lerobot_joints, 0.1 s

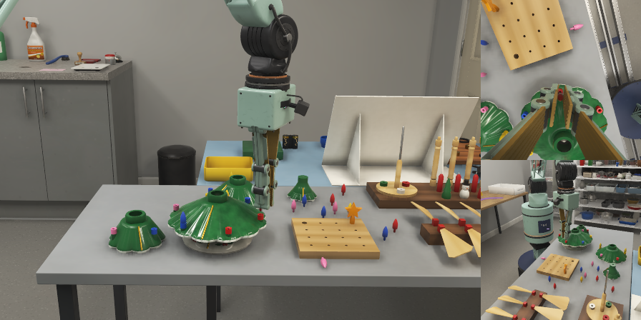R joints 12 32 113 0 35 69, 699 -148 118, -1 0 -100, -99 -16 1, 10. Torso joints 16. Base. Camera -134 -677 513, 78 55 -30, 58 -81 1
{"j1.pos": 12.3, "j2.pos": 32.3, "j3.pos": 113.4, "j4.pos": -0.5, "j5.pos": 34.7, "j6.pos": 68.9, "grip.pos": 6, "t1.pos": 15.5, "forward.pos": 0.0, "left.pos": 0.0, "turn_left.pos": 0.0}

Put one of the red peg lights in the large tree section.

{"j1.pos": 12.5, "j2.pos": 33.2, "j3.pos": 114.0, "j4.pos": 0.0, "j5.pos": 32.9, "j6.pos": 68.3, "grip.pos": 0, "t1.pos": 15.5, "forward.pos": 0.1, "left.pos": 0.0, "turn_left.pos": 0.0}
